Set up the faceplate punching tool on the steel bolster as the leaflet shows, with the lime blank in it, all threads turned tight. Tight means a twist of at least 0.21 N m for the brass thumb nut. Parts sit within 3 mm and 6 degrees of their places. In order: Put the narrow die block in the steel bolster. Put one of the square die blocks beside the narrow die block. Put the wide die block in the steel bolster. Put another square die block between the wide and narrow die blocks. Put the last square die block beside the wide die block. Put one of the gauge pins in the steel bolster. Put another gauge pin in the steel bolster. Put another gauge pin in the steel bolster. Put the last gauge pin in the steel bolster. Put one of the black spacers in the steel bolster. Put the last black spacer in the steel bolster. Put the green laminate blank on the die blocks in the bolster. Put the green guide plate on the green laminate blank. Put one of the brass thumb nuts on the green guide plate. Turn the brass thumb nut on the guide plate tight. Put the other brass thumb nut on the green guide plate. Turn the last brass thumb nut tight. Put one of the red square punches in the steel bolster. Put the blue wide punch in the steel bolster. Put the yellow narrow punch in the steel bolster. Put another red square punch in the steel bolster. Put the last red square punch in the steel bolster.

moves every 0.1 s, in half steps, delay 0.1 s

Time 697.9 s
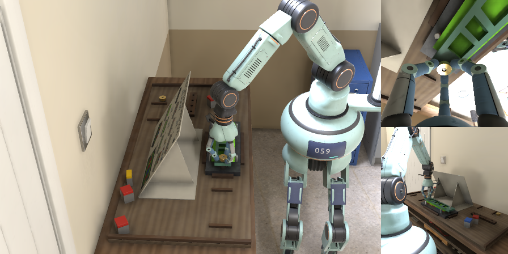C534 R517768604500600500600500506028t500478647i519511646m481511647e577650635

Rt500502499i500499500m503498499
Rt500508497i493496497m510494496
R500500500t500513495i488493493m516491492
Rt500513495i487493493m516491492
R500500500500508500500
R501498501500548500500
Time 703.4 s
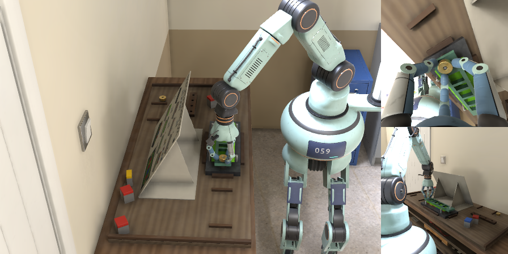C534 R518768604500600500457500590032t500477647i521512646m479512647e577650635

Rt500506500i500499500m504497500
Rt500501500m504498500
R500500500t500500499i501500500m505498500
Rm505498500
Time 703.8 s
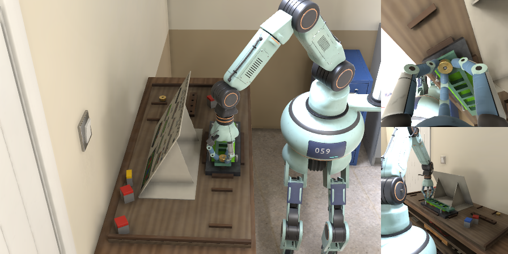C534 R518768604500600500457500590027t500480648i521512647m483510647e577650635

Rm504497500
Rt500506498i495497498m504497498
Rt500513495i485492493m513493492
Rt500519491i477487488m521488486
Rt500517492i480489489m519489487
R499498499500512500500m518490488
R499498499500524500500i481488490
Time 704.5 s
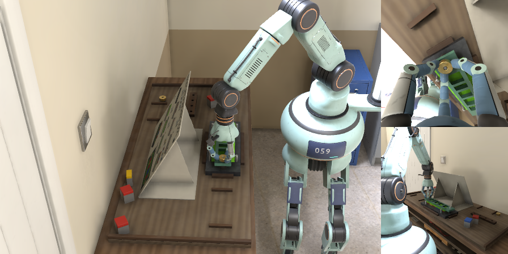C534 R518768604500600500457500590022t500481646i519511646m487507646e577650635

R499498499500530500500i479488489m519489488
R499498499500530500500t500519490i476487486m521487485
R499498499500528500500t500521489i472487484m523484483
R499498499499526501500t500522488i470487482m523483482
